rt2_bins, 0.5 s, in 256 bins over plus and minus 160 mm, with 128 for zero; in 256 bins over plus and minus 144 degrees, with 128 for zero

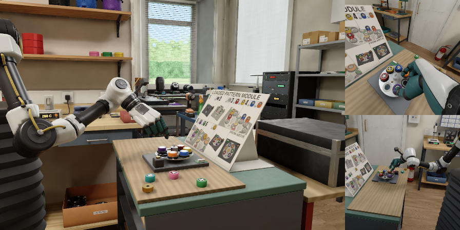R 431 -459 116, 52 -5 -85, -11 -99 0, 22, tips 15 21 124, 15 72 126, 7 43 74, -10 41 66, -22 39 59. Base. Camera -200 -1096 317, 73 67 -14, 68 -73 1

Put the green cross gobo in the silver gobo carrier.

0 129 128 128 128 128 128 197 128 128 128 128 128 128 128 128 128 128 128 128 128 128 128 156 136 117
